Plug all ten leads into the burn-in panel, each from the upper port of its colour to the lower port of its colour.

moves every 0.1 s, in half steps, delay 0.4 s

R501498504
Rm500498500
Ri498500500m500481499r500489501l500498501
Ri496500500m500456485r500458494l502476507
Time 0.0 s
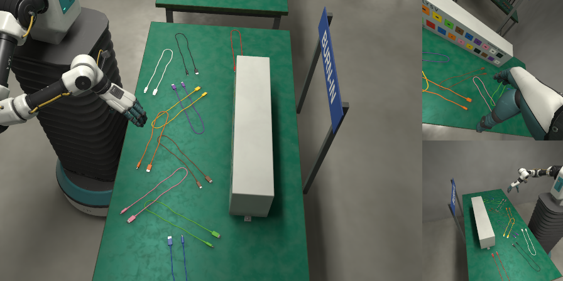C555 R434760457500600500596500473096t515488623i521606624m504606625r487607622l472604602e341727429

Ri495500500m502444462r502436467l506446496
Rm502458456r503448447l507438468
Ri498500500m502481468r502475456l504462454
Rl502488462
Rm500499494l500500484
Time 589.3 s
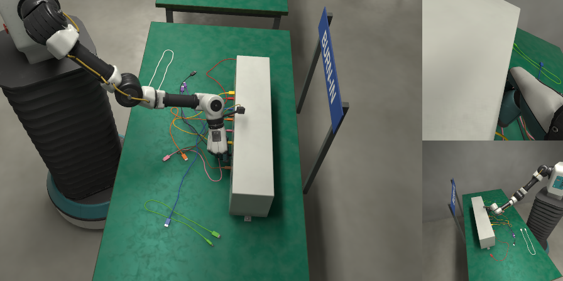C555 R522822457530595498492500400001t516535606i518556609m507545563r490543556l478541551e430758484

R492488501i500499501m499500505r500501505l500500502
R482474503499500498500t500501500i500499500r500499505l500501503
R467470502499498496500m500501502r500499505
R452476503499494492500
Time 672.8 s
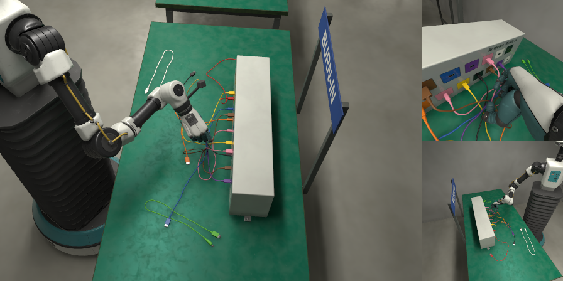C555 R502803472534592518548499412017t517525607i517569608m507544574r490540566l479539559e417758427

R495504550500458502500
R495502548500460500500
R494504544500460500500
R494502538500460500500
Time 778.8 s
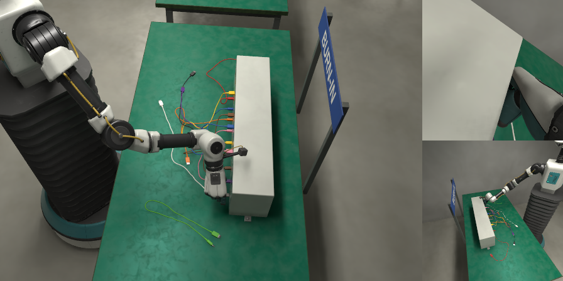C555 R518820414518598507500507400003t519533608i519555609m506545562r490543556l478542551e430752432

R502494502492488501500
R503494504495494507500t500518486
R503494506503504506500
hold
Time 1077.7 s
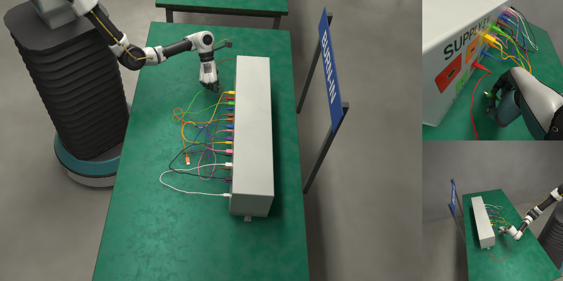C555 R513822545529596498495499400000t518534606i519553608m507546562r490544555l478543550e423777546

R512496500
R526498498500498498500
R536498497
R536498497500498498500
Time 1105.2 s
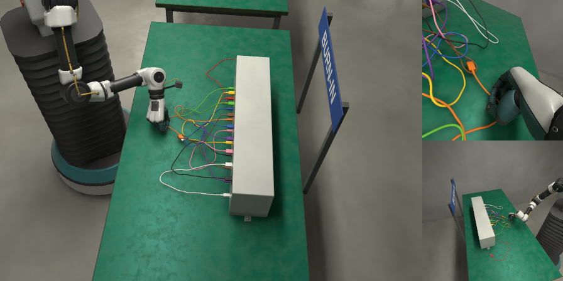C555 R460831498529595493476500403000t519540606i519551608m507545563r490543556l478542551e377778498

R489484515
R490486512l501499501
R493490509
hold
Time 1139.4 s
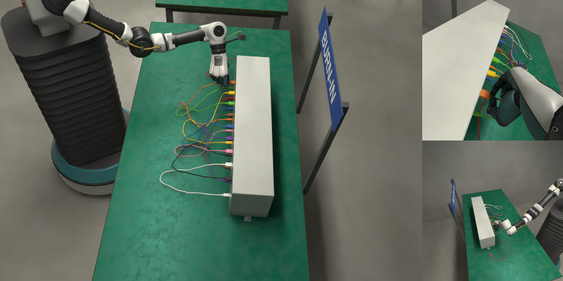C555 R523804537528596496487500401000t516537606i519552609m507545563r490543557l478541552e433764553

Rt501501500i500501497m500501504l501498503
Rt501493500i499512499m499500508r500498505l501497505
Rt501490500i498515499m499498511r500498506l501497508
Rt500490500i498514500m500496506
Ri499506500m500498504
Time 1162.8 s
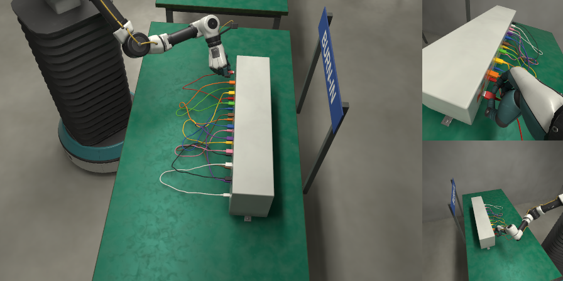C555 R525805552544590498495500400005t517532607i518558610m507545562r490543556l478542551e429767552

R498496502500504500500
R498498500500506500500
R498498500500508500500
R498496500500508500500
R500494502500506500500
R500496502500504500500
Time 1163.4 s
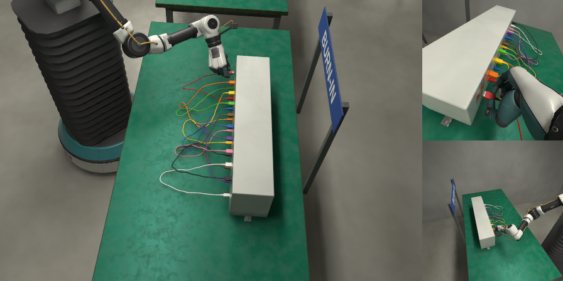C555 R525805552544590497494500400005t517532607i518558610m507545562r490543556l478542551e429767552

hold
R498496500500502498500
R496496501
R496496501500500500500
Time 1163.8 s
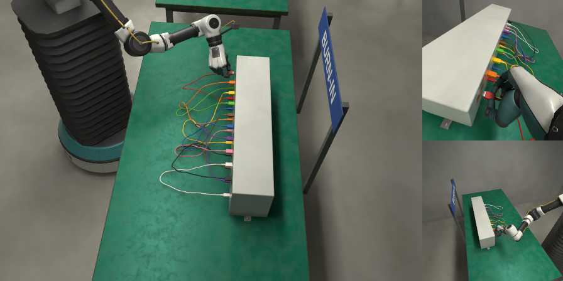C555 R525805552543590495489500401005t517532607i518558610m507545562r490543556l478542551e430767554

hold
hold
hold
hold
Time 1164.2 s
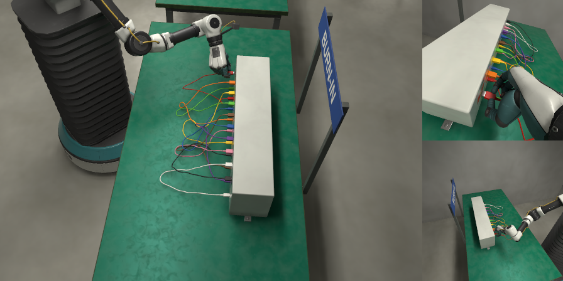C555 R525805552544590495487500401005t517532607i518558610m507545562r490543556l478542551e430768555

R500496502500502500500
R500496502500504500500
R500498502500504500500
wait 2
R500496500t499506495
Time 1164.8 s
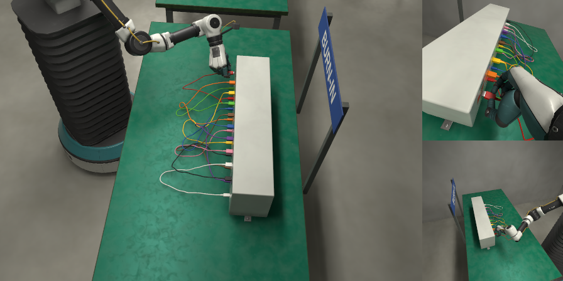C555 R525805552544590495487500401005t517532607i518558610m507545562r490543556l478542551e430768555

hold
hold
hold
hold
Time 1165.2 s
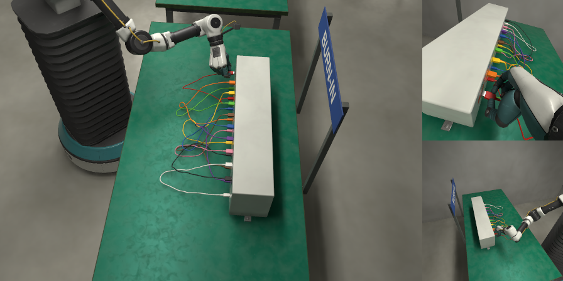C555 R525805552543590494485500401005t517532607i518558610m507545562r490543556l478542551e431768556

hold
hold
R500496502
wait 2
Rt500507495i503484490
Rt500509494i503483488
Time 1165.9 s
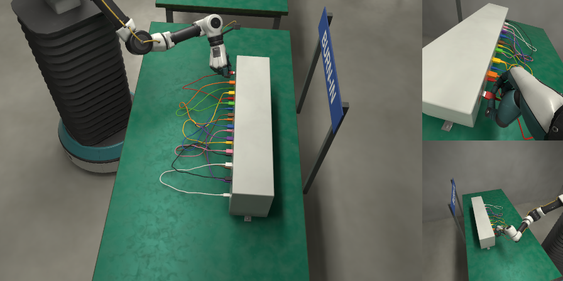C555 R525805552543590494485500401005t517532607i518558610m507545562r490543556l478542551e431768556

Rt501511493i504481487
Rt501512492i504480486
Ri503481486
Rt500508495i503485490r499501499
Rt500506495i503486491r499501500
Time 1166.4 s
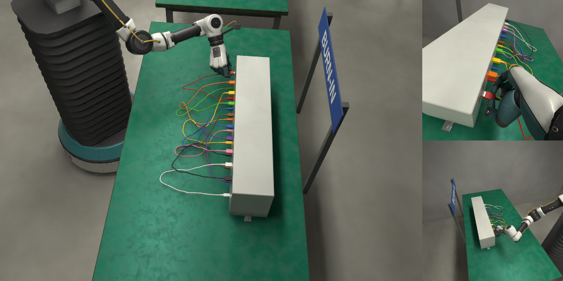C555 R526805552543590494485500401005t517532607i519557610m507545562r490543556l478542551e431768557

hold
hold
hold
hold
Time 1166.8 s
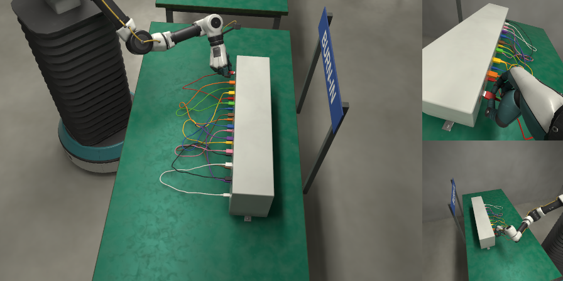C555 R526805552544590494485500401005t517532608i518558610m507545562r490543555l478542551e431768557

hold
R498496500501498504500
R500494500499498510500
R500492500500498512500
R500492502500498512500t500507495i503485490
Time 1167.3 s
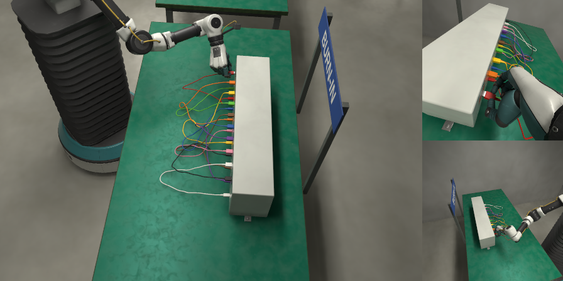C555 R526805552543590494485500401005t517532608i519558610m507545562r490543556l478542551e431768557

R500492502500498512500
R500492502500498514500
R502492500500498514500t500506495i503486491
R502494500500498512500t500507494i503485490
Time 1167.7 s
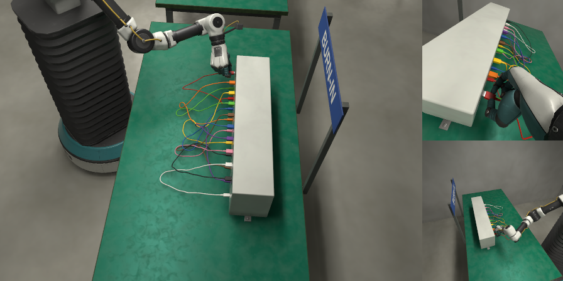C555 R526804552538592495487500401005t517532608i519558610m507545562r490543556l478542551e433767558

Rt501510493i504483488
R500496502t501512492i503481487
R498496502500500500500t502514491i504480485
Rt502516490i504478484
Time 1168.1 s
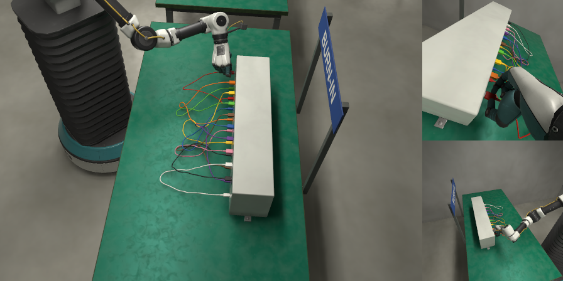C555 R526804552529596495488498401005t517532608i518558610m507545562r490543556l478542551e436765561

Rt502518489i505477482
Rt502515490i505479484
Rt502516490i505478484
Rt502518488i505477482
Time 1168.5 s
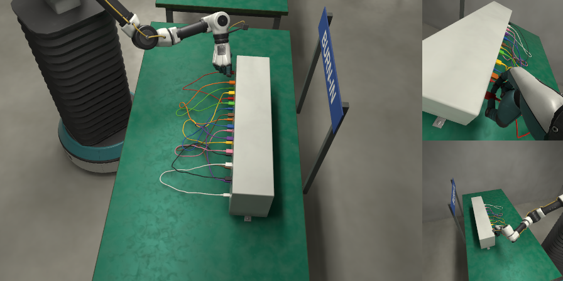C555 R526803552527596495488498401005t517532607i519558610m507545562r490543556l478542551e437765562

hold
R500496500
hold
hold
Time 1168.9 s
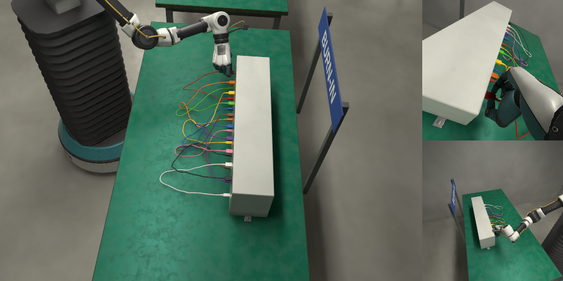C555 R526803552527596495488498401005t517531608i518557610m507545562r490543556l478542551e437765562

hold
hold
hold
R500496502505500503500
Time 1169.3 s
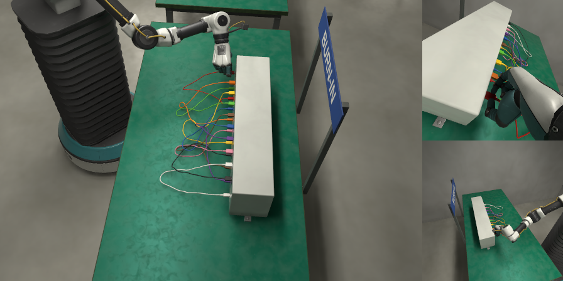C555 R526803552527596495488498401005t517532608i519557610m507545562r490543556l478542551e437765562

R500496500507500505500
R500496500496498501500t502516489i505478484
R500496502485496496500t502518487i505477482
R499498504495500495500
R500498502509506495500
R502496500504504501500t502518488i505477483
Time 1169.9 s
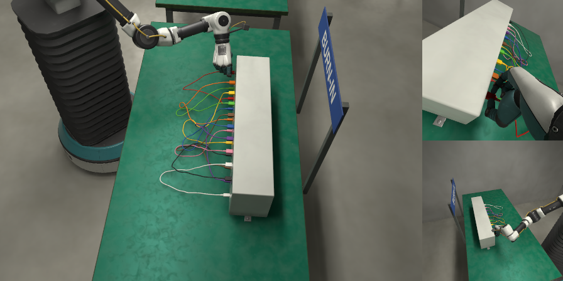C555 R526803552525597497488500401005t517532608i519557610m507545562r490543556l478542551e437764561

R502494500491498507500
R502496500497494505500
R502498500508496499500
R502498500506500497500
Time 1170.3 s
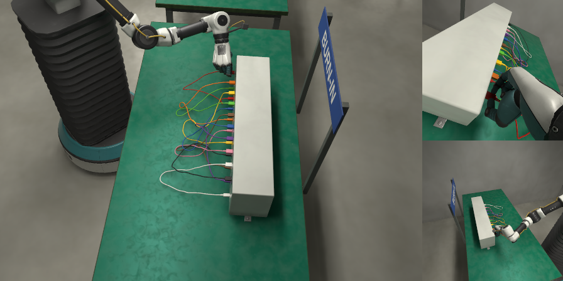C555 R526803552528596495488499401005t517532608i518557610m507545562r490543556l478542551e437765562

R502496502498502498500
R501496504494502501500
hold
hold
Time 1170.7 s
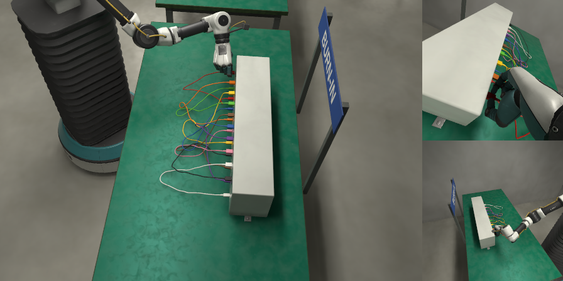C555 R526803552526596496490498401005t517532608i519557610m507545562r490543556l478542551e437765562

hold
hold
hold
hold
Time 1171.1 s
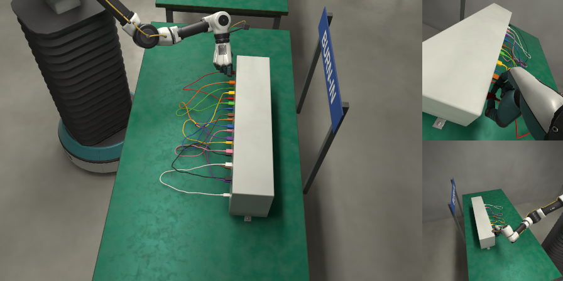C555 R526803551526596493488496401005t517532608i519557610m507545562r490543556l478542551e437765563

hold
hold
hold
hold
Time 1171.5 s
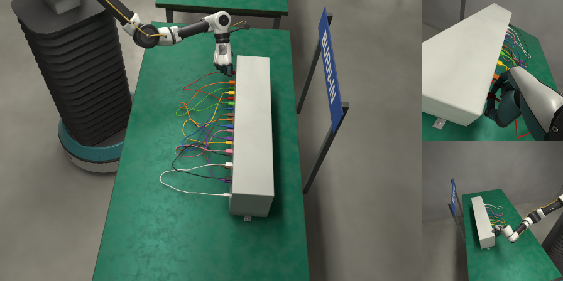C555 R527803552526596493488496401005t517532608i519557610m507545562r490543556l478542551e438765564

hold
hold
R500498500506500501500t501516489i504479484
R500498500510500502500t501512491i504482487
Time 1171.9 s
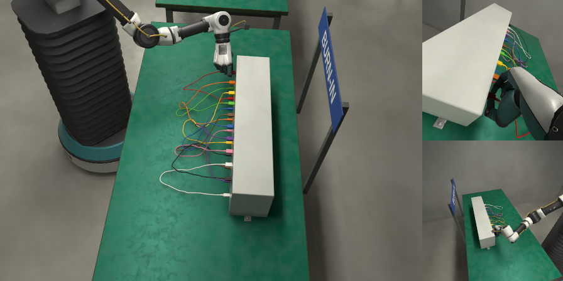C555 R527803552526596493488496401005t518532608i519557610m507545562r490543556l478542551e438765564

R500496500500498500500t500508494i503486491m500501499r500500499
R500496500487496496500t500510492i503484489
R500498500495502495500t501512491i504482487
R500498500509506495500t501514490i505480486m500500501
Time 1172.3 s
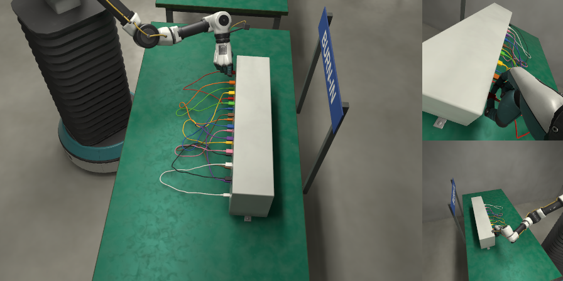C555 R527803552526597495488498401005t518532608i519557610m507545562r490543556l478542551e438765563

R502496500504504501500t501516489i505478484r500500501
R504496499491498507500t501518488i505477483
R502496500495496505500
R502498500508496497500
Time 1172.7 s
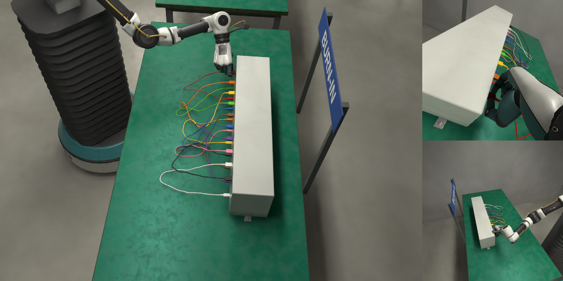C555 R527804552527596493489496401005t518532608i518557610m507546562r490543555l478542551e437765563

R502498500506498497500
R502496502498502498500
R503496504494502501500
hold
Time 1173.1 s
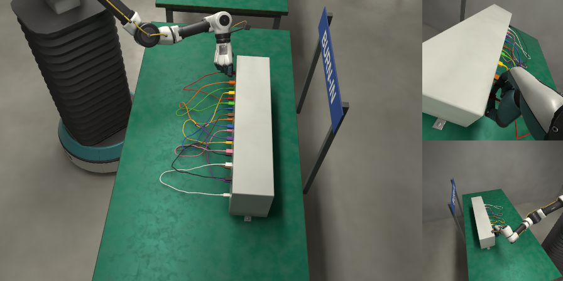C555 R527803551525597493489496401005t517532608i518558610m507546563r490543556l478542551e438765565

hold
hold
R500496502502500500500
hold
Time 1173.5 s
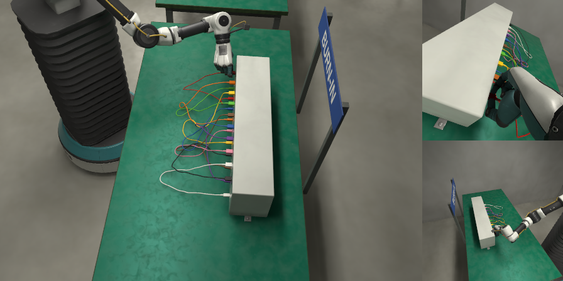C555 R527803551527596494489497401005t516532608i518558610m507546563r490543556l478542551e438765564

hold
hold
hold
Rt503515493i504482488
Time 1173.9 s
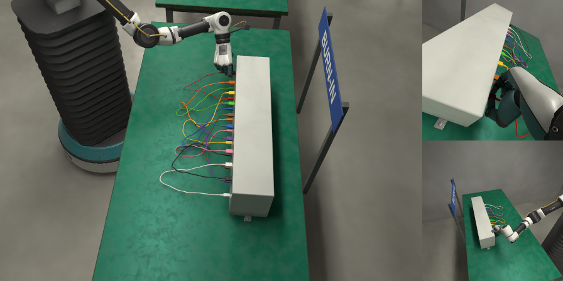C555 R527803551526596494489497401005t516532608i518558610m507546563r490543556l478542551e438765564

Rt501505497i501493496
Rt500499500i500501500
Rt500497500i500503500
Rt500494500i500505500
Rt500492501i499509498m500499505r500498503l500498504
Rt501498499i500506498m500499506r500499503l500499503
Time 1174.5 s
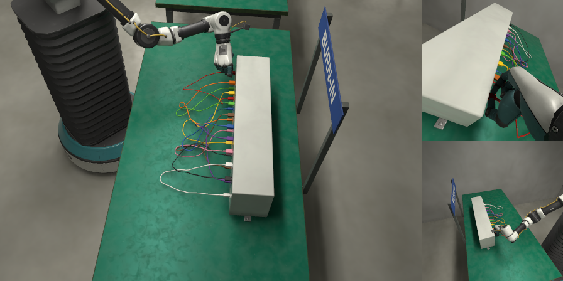C555 R527803551526596494489497401005t516532608i518558610m507546563r490543556l478542551e438765563

Rt501502498i500503498m499500506r500498507l501498506
R494496501t501504498i500499499m499500506r500500504
R488498500502498498500m500499505r500500504l500500503
R482500501503494493500m500499504r500500502l500500502
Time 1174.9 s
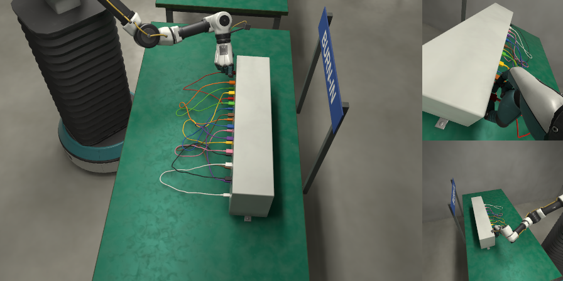C555 R528803551526596494489497401013t516526608i518563610m507545564r490543557l478541551e438764564

R480500501503490493500r500500502
R480500503503492495500
R486498504502494498500m500500501r500499501l501500501
Rr500499501
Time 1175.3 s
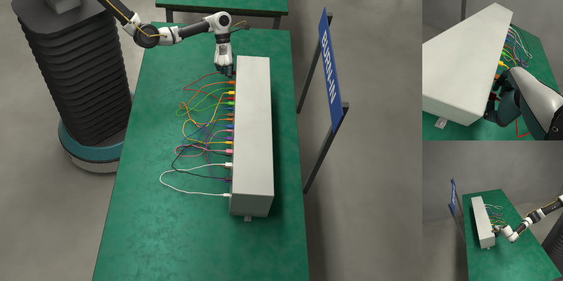C555 R527803552526596494489497401012t517528606i518566608m506545571r490541562l479539557e437765562

hold
R498498500r500500501l500500501
Rr500500501
R498498500500504500500
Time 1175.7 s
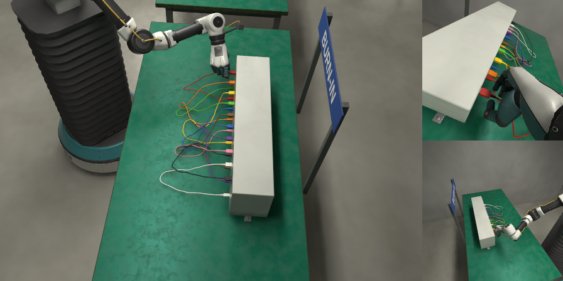C555 R524804552530595498495500400011t517529606i518565608m506544574r490541565l478539558e433766555

R496496501500508500500
R496496501500510500500
R496496501500510500500
R496496503500508500500
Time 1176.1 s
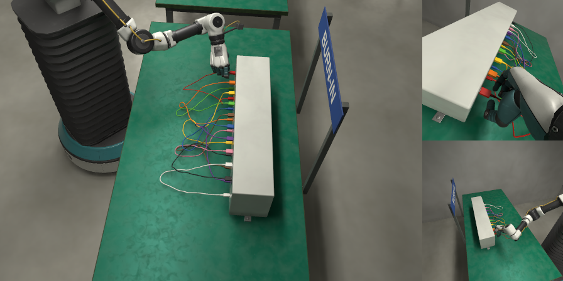C555 R524804552530595498495500400011t517529606i518565608m506544574r490540566l479539560e433766555

hold
hold
hold
Rt500505500i500495500
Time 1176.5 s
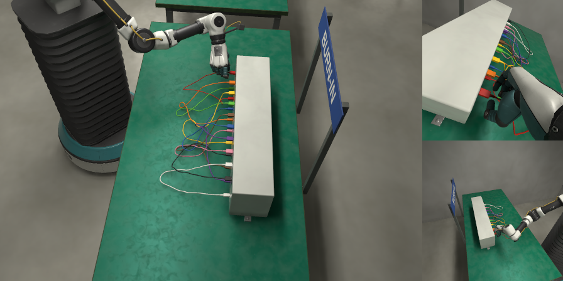C555 R523804552530595497489500401011t517529606i518565608m506544574r490540566l479539560e434766557

hold
Ri500495500
Ri501495500
Rt500501500i501495500
Rt500497500i501495500
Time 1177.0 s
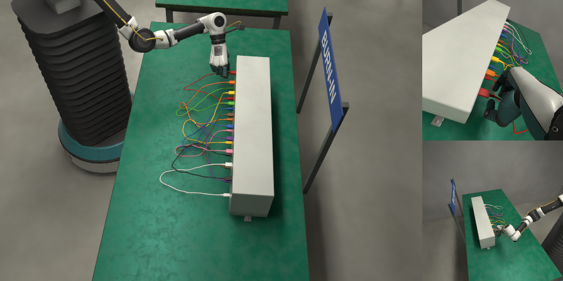C555 R523804552530595496487500401008t517531606i518563608m506544574r490540566l479539560e434766558

Rt500496500i500495500
Ri500495500
Rt500502500i500499499
Rt501510497i501494496m500500498r500500498l500500498
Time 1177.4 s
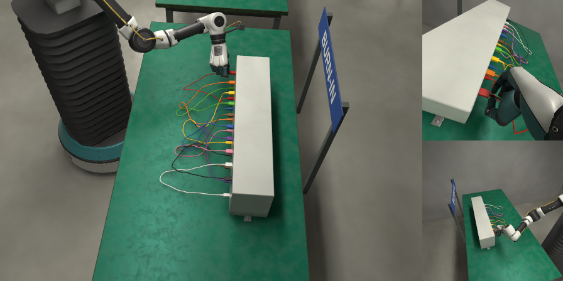C555 R523804552530595496487500401002t517534606i519558608m506544574r490540566l479539560e434766558

Rt502517493i503488491m500500497r500500497l501500497
Rt503520489i504483488m500500497r500500497
Rm500500497r500500497l501501497
R498498500t502519489i504482488m500500497r500500497
